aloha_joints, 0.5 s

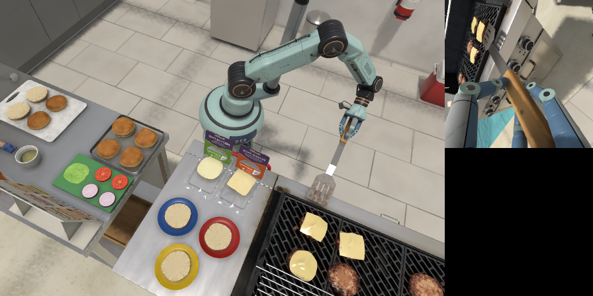R joints -70 45 90 133 -78 143, 315 390 97, 52 -55 -65, -45 48 -76, 13, tips 0 -28 145, 4 7 146, -5 6 146. Torso joints 317. Base. Camera 790 -442 1121, -49 24 -84, 35 93 5
[-1.221, 0.784, 1.573, 2.313, -1.365, 2.496, 0.09, 0.000, -0.028, 0.145, 0.004, 0.007, 0.146, -0.005, 0.006, 0.146, 0.317, 0.000, 0.000, 0.000]

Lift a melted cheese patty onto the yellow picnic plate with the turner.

[-1.222, 0.784, 1.573, 2.312, -1.367, 2.496, 0.31, 0.000, -0.015, 0.141, -0.035, -0.012, 0.104, 0.036, -0.016, 0.098, 0.317, 0.000, 0.000, 0.000]
